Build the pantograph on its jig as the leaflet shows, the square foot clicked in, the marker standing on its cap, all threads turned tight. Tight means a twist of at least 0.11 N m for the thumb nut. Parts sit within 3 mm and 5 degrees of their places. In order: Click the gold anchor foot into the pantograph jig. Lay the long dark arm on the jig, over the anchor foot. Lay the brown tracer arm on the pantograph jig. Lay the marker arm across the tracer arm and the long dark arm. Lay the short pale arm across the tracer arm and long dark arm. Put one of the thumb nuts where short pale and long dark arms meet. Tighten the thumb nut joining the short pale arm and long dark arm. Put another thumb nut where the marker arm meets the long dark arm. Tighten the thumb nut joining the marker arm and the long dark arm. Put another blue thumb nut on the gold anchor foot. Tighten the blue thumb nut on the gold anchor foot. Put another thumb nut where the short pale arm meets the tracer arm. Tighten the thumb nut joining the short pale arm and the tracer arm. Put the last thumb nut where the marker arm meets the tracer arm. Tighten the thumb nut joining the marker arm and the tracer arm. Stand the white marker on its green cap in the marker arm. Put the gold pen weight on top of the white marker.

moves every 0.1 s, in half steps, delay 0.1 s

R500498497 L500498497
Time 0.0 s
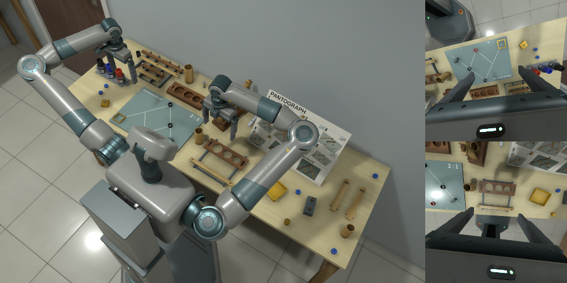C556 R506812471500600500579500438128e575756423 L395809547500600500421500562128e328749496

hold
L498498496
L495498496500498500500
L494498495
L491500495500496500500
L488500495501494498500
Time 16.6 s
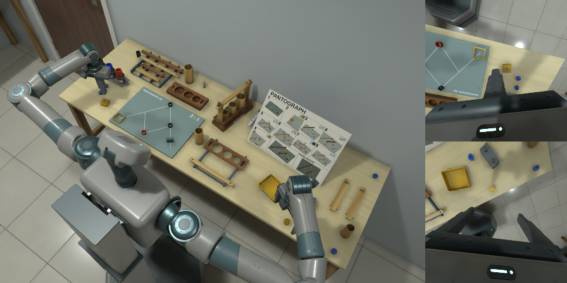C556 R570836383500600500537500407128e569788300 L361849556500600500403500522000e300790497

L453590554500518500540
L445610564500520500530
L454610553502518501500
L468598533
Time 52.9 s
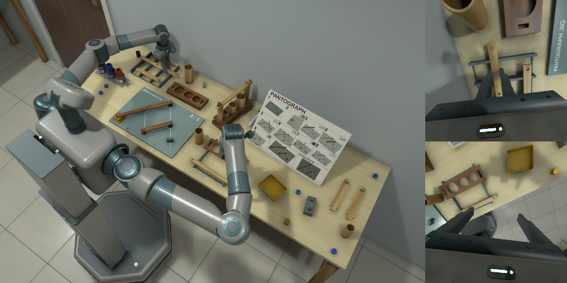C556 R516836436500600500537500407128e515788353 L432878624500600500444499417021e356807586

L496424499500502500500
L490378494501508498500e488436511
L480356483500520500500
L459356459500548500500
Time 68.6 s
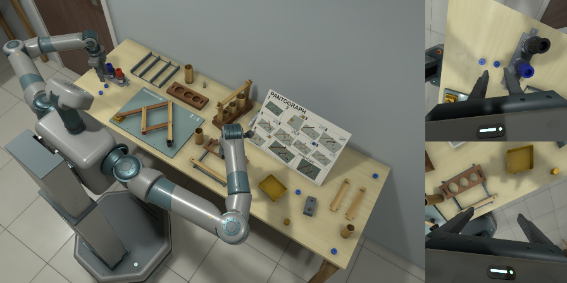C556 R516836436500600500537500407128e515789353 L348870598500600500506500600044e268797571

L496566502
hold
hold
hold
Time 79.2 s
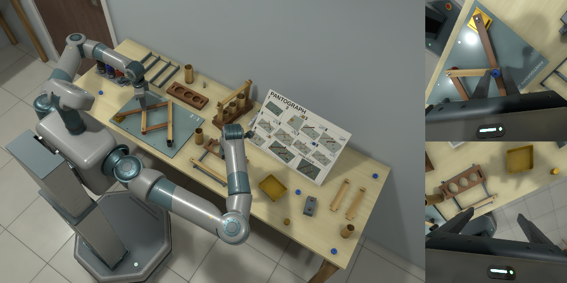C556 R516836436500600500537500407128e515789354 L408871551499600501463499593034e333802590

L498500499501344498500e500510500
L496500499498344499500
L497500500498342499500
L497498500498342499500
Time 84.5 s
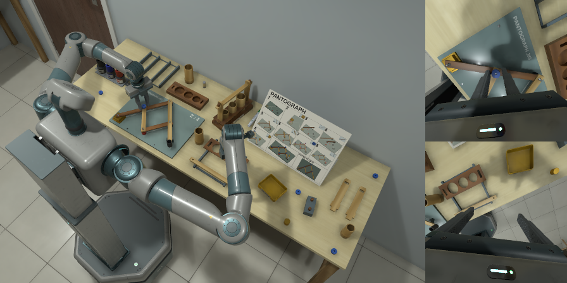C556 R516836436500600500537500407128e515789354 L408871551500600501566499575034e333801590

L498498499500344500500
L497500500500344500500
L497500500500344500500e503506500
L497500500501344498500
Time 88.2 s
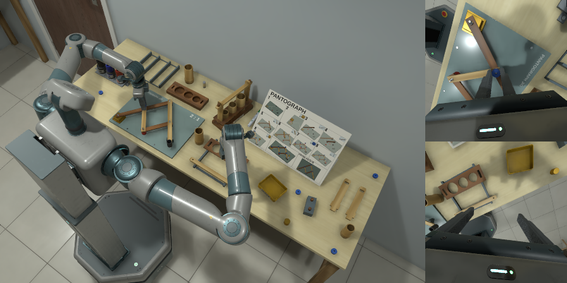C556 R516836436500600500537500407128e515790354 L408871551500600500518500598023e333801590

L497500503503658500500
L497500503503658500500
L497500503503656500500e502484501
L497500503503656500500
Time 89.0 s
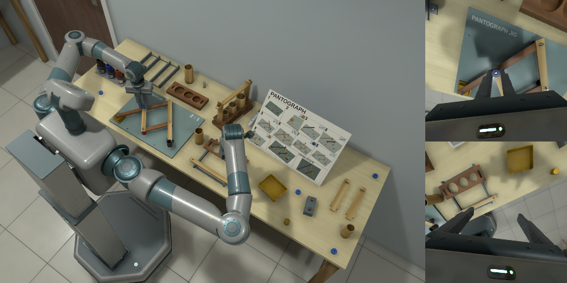C556 R516836436500600500537500407128e515789354 L408871550500600500595500468023e333798590

L499500504501622498500
L500500503501592498500
L500500503501564498511e499490502
L500500503501538498500
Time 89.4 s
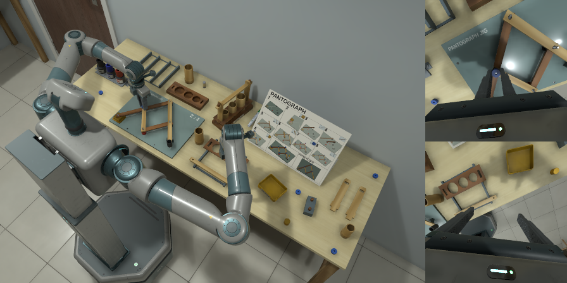C556 R516836436500600500537500407128e515789354 L408871551500600499556500417023e333797591

hold
hold
L497496497501494498500
L498498499501454498500
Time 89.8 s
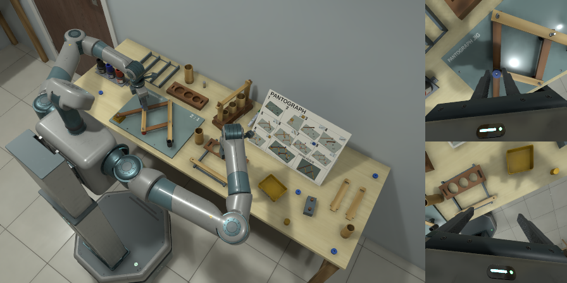C556 R516836436500600500537500407128e515789353 L408872551500600500546500411034e333796591

L497498500501408498500
L497500500500372500500
L497498500500354500500
L497498500500350500500e503510500
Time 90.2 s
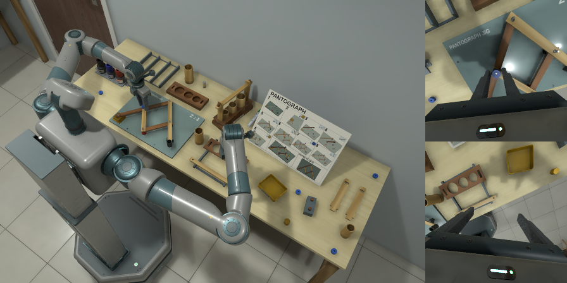C556 R516836436500600500537500407128e515789353 L408871551501600501581500442034e333798591

L497498500500348500500
L497498500501348498500
L497498500501346498500
L498500499501346498500e503510500
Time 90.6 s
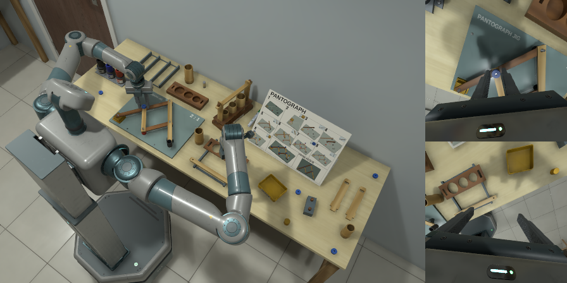C556 R516836436500600500537500407128e515789354 L408871551500600501598500520034e333800590

L498500499498346499500
L498500499498348499500
L497500500498348499500
L497498500500348500500e503508500
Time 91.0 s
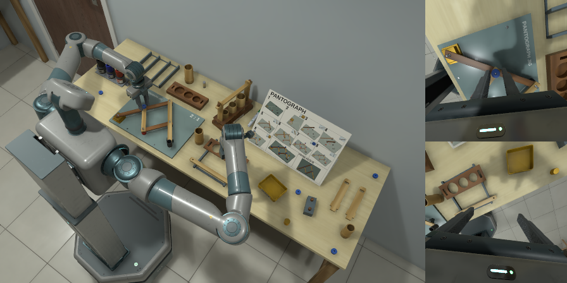C556 R516836436500600500537500407128e515789354 L408872551500600501551499586034e333801590

L497498500500346500500
L496498499500346500500
L498498499500346500500
L497498500500348500500
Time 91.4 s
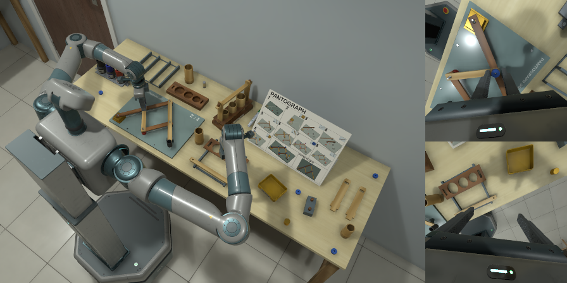C556 R516836436500600500537500407128e515789354 L408871551499600501470499595034e333803590

L497498500500348500500e501512498
L496500499500348500500
L498500499501346498500
L498500499501354498500e497508500
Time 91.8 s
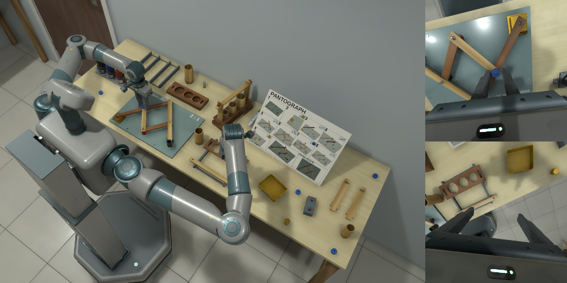C556 R516836436500600500537500407128e515789354 L408871551499600500409499543034e333805590

L498498499501394498500
L497498500498438499500
hold
hold
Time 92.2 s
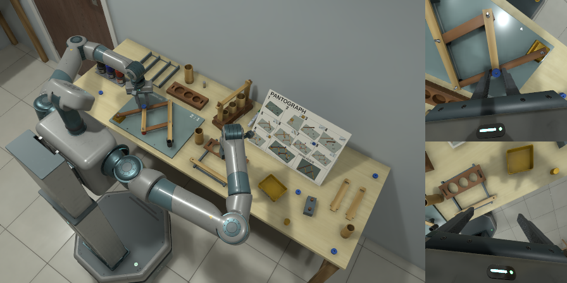C556 R516836436500600500537500407128e515789354 L408871551499600500401499488034e333805590

hold
hold
L498500499500500500478
hold
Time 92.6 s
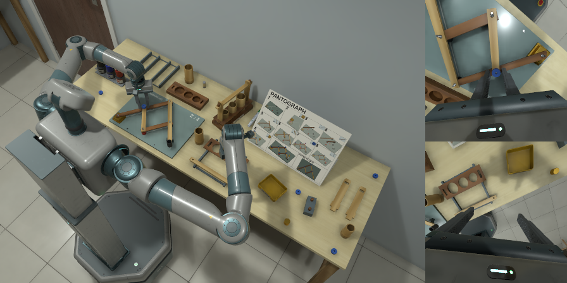C556 R516836436500600500537500407128e515789354 L408871551500600500401500486025e333805590

hold
hold
L498500499500526500500
L497500500500572500500
L497500500500616500500
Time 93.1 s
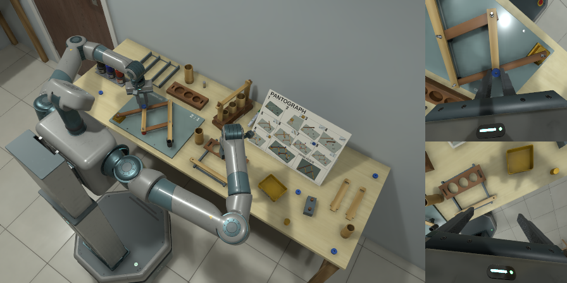C556 R516836436500600500537500407128e515789354 L408871551499600500400499491023e333805590

L497500500500642500500
L496500499500652500500e502486501
L496500499502656501500
L497500500502656501500
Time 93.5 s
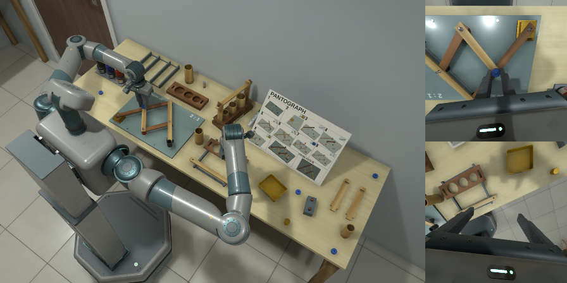C556 R516836436500600500537500407128e515789354 L408871551500600500421500561023e333804590

L497500500502656501500
L496500502500656500500
L496500502500656500500e503488500
L496500502502658501500
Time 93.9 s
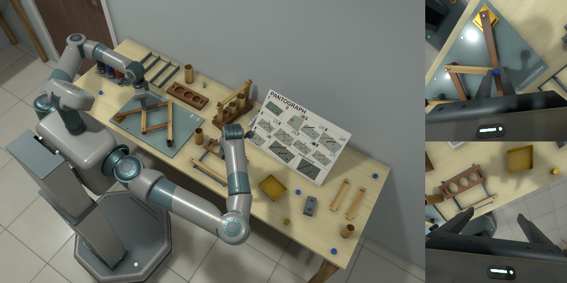C556 R516836436500600500537500407128e515789354 L408871551500600500494500600023e333802590

L497500503503658500500
L497500503503658500500
L496500505503656500500e503484500
L496500505503656500500
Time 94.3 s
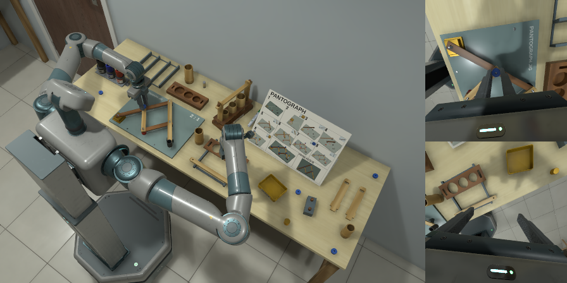C556 R516836436500600500537500407128e515789354 L408871550500600500571500570023e333800590

L498500506503656500500
L498500506503656500500
L498500506503656500500
L499500504503656500500
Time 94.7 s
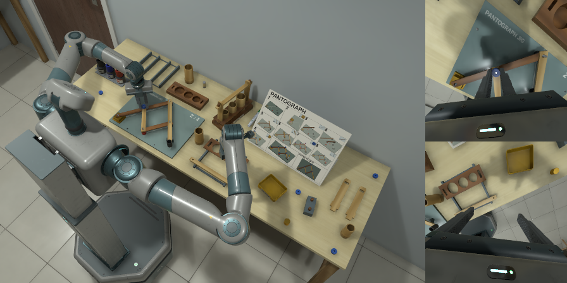C556 R516836436500600500537500407128e515789354 L408871550500600500600500493023e333798590

L499500504503654500500e502488501
L499500504503650500500
L499500504500638500500
L500500503500624500500
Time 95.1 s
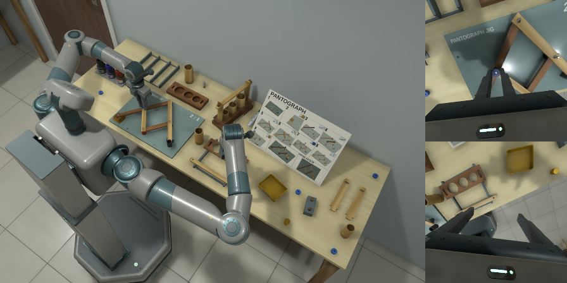C556 R516836436500600500537500407128e515789354 L408872550501600500562499421023e333797591

L500500503500606500500
L500500503501588498500
L500500503501568498500
L500500503501548498500e503492500
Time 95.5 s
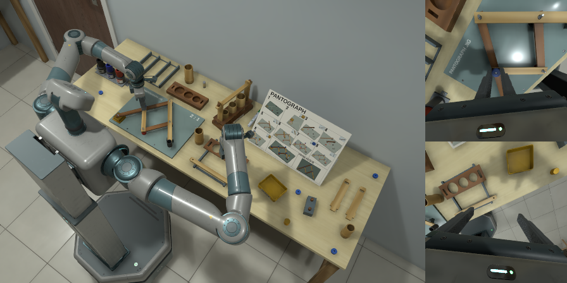C556 R516836436500600500537500407128e515789354 L408872551500600499509499400023e333796591

L500500503501532498500
hold
hold
hold
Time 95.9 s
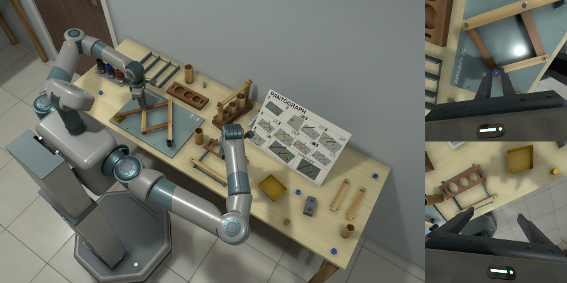C556 R516836436500600500537500407128e515789354 L408872551500600499492499400023e333795591

hold
L497498500500500500500
hold
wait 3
R530504496500506500460 L497500500500500500513
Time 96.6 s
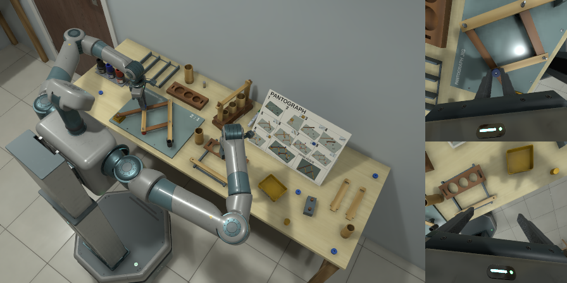C556 R516836436500600500537500407128e515789354 L408872551500600499491499400023e333795591

R565510495500510500460 L497494500
R609518494500518500460 L497468500501498498500
R636522493500520500460 L490438505501494498500
R653524492500524497468 L457420519503476500500
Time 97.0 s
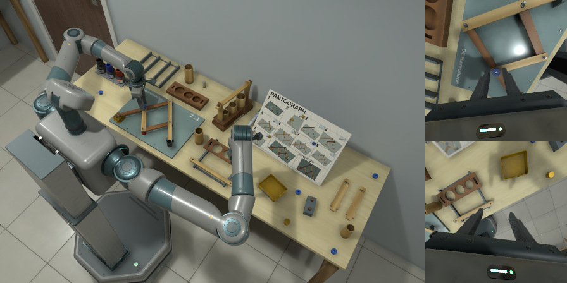C556 R530838436499600500530501404048e515790354 L408868551501600500492500400036e332793591

R658526491500524497500 L415420535500458500500
R658526491500526497500 L380430547500440500500
R660526493500526497500 L361440554500432500500e338468476
R661526491500526497500e529498562 L357444556499428502500
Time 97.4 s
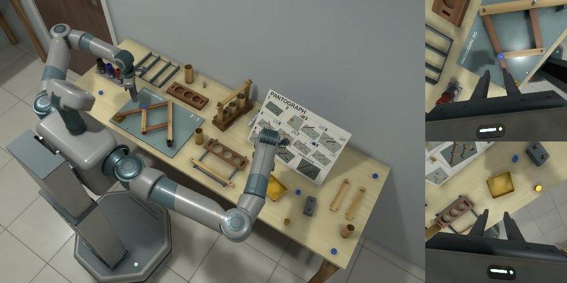C556 R555843434499600501517501401044e518791359 L393856558501600500519500402036e313787589

R662528490500526497500e532498570 L357448556499426502500
R662532490500526497500e534494583 L357448556499426502500
R657540493498524496500 L354450559499426502500
R643564494498522496500 L354448559500426500500
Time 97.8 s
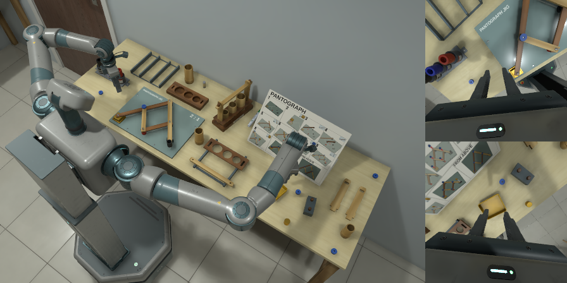C556 R580848433498600501503501400044e523790371 L371848567501600500556499417036e286784581

R623590495498520496500 L354450559500426503500
R586618495 L355450557500426503500
R551636496 L362452555500430503500
R524628497501504496500 L380458547502438501500
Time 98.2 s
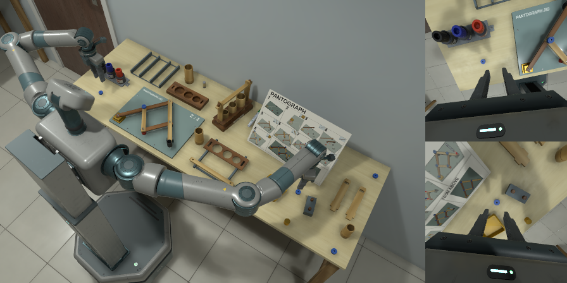C556 R597865432498600500494500400044e527795384 L348840576501600500584499446036e264787568

R507606498 L405466537502452501500
R501566498 L439478521502470501500
R499534502500500497500 L468488512499484502500
hold
